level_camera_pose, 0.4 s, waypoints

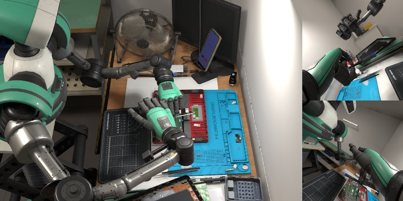R -76 1002 979, -39 69 60, -25 -71 65, 0, tips 64 96 80, 23 80 105, 5 84 111, -14 78 105, -31 69 91. L -2 1072 1043, 9 82 -56, -15 57 81, 0, tips 18 -35 106, 19 -54 108, 6 -44 63, -10 -43 56, -22 -42 51. Base. Camera 1246, -4 68 73, 100 6 0
R481750495461569560475429565000t500500500i500500500m500500500r500500500l500500500 L500768511509582444485557581000t500500500i500500500m500500500r500500500l500500500 B500500500

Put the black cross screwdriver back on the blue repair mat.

Rt501500500 L510791508502599485481516597000t501493497i501507496
